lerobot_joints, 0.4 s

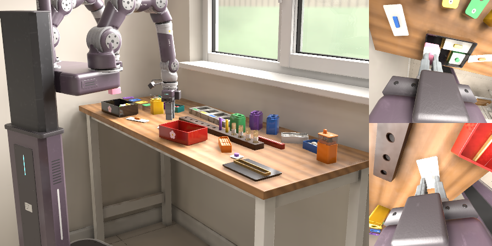R joints 8 31 46 94 2 9 56, 379 -232 875, 0 0 -100, -91 -42 0, 22. L joints 4 36 26 88 0 30 -16, 474 221 954, 0 0 -100, -21 -98 0, 11. Torso joints 800. Base. Camera -1161 -1575 1371, 75 61 -25, 63 -78 -1
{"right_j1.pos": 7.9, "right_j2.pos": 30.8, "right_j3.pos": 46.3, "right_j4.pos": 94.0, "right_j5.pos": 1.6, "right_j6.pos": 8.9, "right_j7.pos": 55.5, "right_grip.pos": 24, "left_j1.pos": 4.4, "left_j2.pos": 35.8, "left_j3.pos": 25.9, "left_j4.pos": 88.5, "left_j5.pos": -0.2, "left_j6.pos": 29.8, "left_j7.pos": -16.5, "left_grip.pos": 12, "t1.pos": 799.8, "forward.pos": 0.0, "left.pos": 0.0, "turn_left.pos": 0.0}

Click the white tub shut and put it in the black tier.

{"right_j1.pos": 7.5, "right_j2.pos": 34.0, "right_j3.pos": 46.9, "right_j4.pos": 91.7, "right_j5.pos": 2.0, "right_j6.pos": 7.4, "right_j7.pos": 55.7, "right_grip.pos": 24, "left_j1.pos": 2.5, "left_j2.pos": 33.8, "left_j3.pos": 27.5, "left_j4.pos": 91.4, "left_j5.pos": -0.2, "left_j6.pos": 27.3, "left_j7.pos": -14.5, "left_grip.pos": 0, "t1.pos": 799.8, "forward.pos": -0.1, "left.pos": 0.2, "turn_left.pos": 0.0}
